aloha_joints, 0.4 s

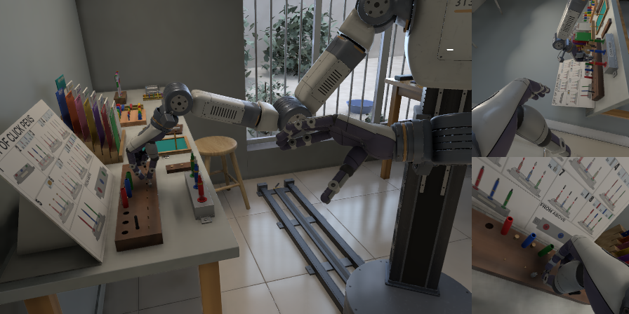R joints 14 32 48 75 3 -73 12, 401 -749 57, 0 0 -100, 45 -89 0, 0, tips 15 37 124, 16 57 125, 7 44 70, -10 40 62, -21 39 56. L joints 53 -6 -61 63 108 -32 -110, 563 -299 208, 48 -71 -52, 51 71 -49, 96, tips 15 12 123, 21 -106 124, 4 -106 125, -13 -107 122, -28 -104 102. Torso joints 717. Base. Camera 1085 -207 453, -85 -35 -39, -36 93 -4
[0.932, -0.109, -1.071, 1.097, 1.883, -0.566, -1.924, 1.00, 0.015, 0.012, 0.123, 0.021, -0.106, 0.124, 0.004, -0.106, 0.125, -0.013, -0.107, 0.122, -0.028, -0.104, 0.102, 0.249, 0.559, 0.837, 1.315, 0.045, -1.266, 0.205, 0.00, 0.015, 0.037, 0.124, 0.016, 0.057, 0.125, 0.007, 0.044, 0.070, -0.010, 0.040, 0.062, -0.021, 0.039, 0.056, 0.717, 0.000, 0.000, 0.000]

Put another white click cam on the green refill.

[0.932, -0.108, -1.071, 1.098, 1.883, -0.566, -1.924, 1.00, 0.015, 0.012, 0.123, 0.021, -0.106, 0.124, 0.004, -0.106, 0.125, -0.013, -0.107, 0.122, -0.028, -0.104, 0.102, 0.163, 0.655, 0.913, 1.472, 0.409, -1.454, -0.189, 0.00, 0.015, 0.041, 0.123, 0.016, 0.054, 0.124, 0.007, 0.044, 0.069, -0.010, 0.041, 0.061, -0.021, 0.040, 0.055, 0.717, 0.000, 0.000, 0.000]
